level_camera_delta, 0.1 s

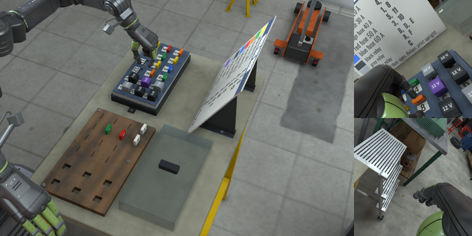R -225 856 494, 0 100 0, 89 0 -45, 96, tips 15 -12 123, 21 106 124, 4 106 125, -13 107 122, -28 104 102. L -36 1052 1220, 0 100 0, -93 0 36, 11, tips 15 -28 124, 16 -66 125, 7 -43 70, -10 -40 65, -21 -39 59. Camera 1138, 5 73 68, 100 -7 0

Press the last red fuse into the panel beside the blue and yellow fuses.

R500500500 L489500449500501501499t500500500i500500499m499500502r500500501l500500501
